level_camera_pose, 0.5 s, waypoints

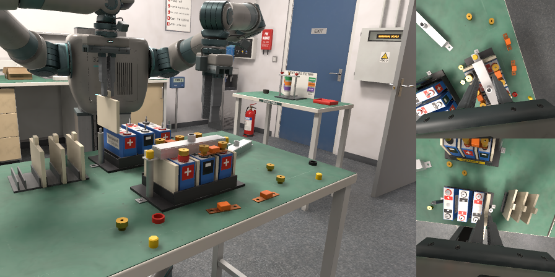R -304 144 1020, -1 100 -1, -77 -1 -64, 9. L 15 175 885, -1 100 0, 43 0 -90, 41. Base. Camera 378, 1 26 97, 100 -5 0
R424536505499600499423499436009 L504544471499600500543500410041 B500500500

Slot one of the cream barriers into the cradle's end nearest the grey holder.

R425553506499600499424499435000
